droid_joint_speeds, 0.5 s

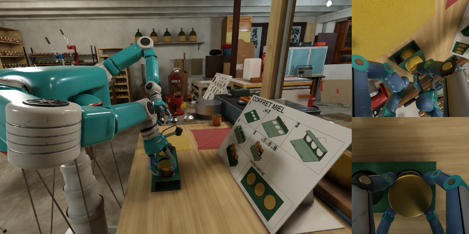R joints 77 52 -79 118 -116 77 32, 451 -157 867, 32 4 -95, -55 -80 -22, 53, tips 0 -34 122, 33 0 123, 0 32 123, -33 0 123. L joints 119 63 -140 132 -34 -12 43, 399 137 920, 31 -65 -69, 90 43 0, 19, tips 0 21 120, 19 0 91, 0 -11 123, -19 0 91. Torso joints 406. Base. Camera 540 -684 1219, -9 95 -31, 100 8 -3

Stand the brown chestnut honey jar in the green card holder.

[-0.01, -0.01, -0.01, -0.01, -0.02, -0.01, 0.00, 0.70, 0.000, 0.000, 0.000, 0.000, 0.000, 0.000, 0.000, 0.002, 0.002, 0.000, 0.002, 0.000, 0.00, 0.00, 0.00, 0.00, 0.00, 0.00, 0.00, 0.85, 0.000, 0.000, 0.000, 0.000, 0.000, 0.000, 0.000, 0.000, 0.000, 0.000, 0.000, 0.000, 0.000, 0.000, 0.000, 0.000]
